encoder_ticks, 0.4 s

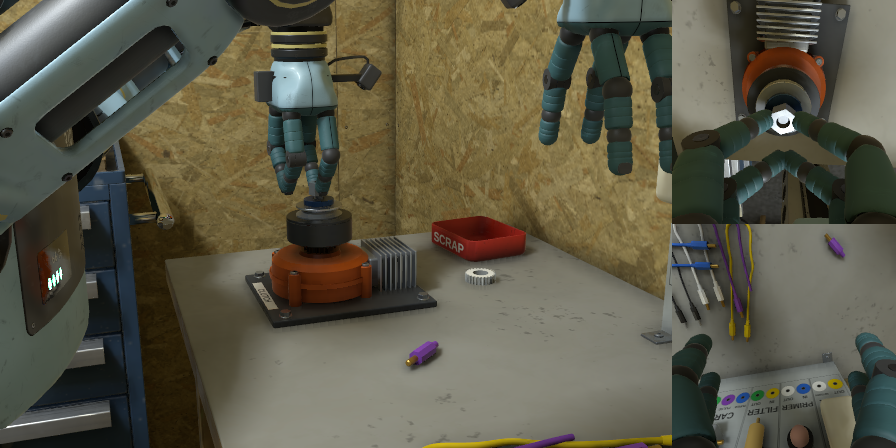R joints 132 0 -128 43 -36 99 124, 545 -61 217, 0 0 -100, 0 100 0, 112, tips 19 -66 131, 19 66 131, -19 66 131, -19 -66 131. L joints 132 64 -102 128 -60 100 -12, 333 215 134, 0 0 -100, 23 -97 -1, 12, tips 18 13 129, 19 -15 130, -19 -4 126, -19 5 126. Torso joints 561. Base. Camera 279 -624 313, 10 96 -26, 99 -11 -2
3546,2043,588,2543,1635,3178,3454,112,19,-66,131,19,66,131,-19,66,131,-19,-66,131,3551,2780,892,3508,1370,3185,1912,12,18,13,129,19,-15,130,-19,-4,126,-19,5,126,561,0,0,2048

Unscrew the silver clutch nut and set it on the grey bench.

3548,2046,588,2549,1636,3175,3456,112,19,-66,131,19,66,131,-19,66,131,-19,-66,131,3608,2726,815,3476,1384,3136,2637,0,18,-23,103,19,35,80,-19,35,85,-19,-34,85,561,0,0,2048
